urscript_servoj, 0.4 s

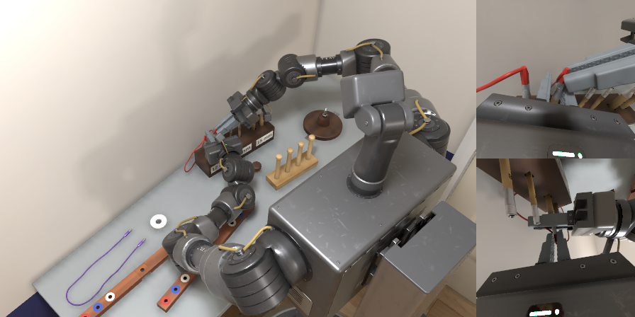R joints 78 39 -93 94 -28 10 71, 607 -89 153, 23 79 -57, -96 28 0, 7. L joints 45 2 -88 81 50 -46 -147, 643 -84 111, 94 -28 -18, -28 -96 0, 17. Torso joints 745. Base. Camera -201 540 1246, 48 -42 -77, -65 -76 1
servoj([1.3698, 0.6870, -1.6293, 1.6356, -0.4948, 0.1823, 1.2305]) # right
rq_move(238) # right
servoj([0.7772, 0.0329, -1.5337, 1.4062, 0.8792, -0.7965, -2.5648]) # left
rq_move(216) # left
set_torso([0.745])
set_base([0.000, 0.000, 0.0000])

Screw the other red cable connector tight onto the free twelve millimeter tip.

servoj([1.3704, 0.6881, -1.6296, 1.6376, -0.4958, 0.1828, 1.2307]) # right
rq_move(255) # right
servoj([0.7614, 0.0287, -1.5690, 1.4516, 0.9653, -0.8182, -2.6317]) # left
set_base([0.000, 0.000, 0.0006])
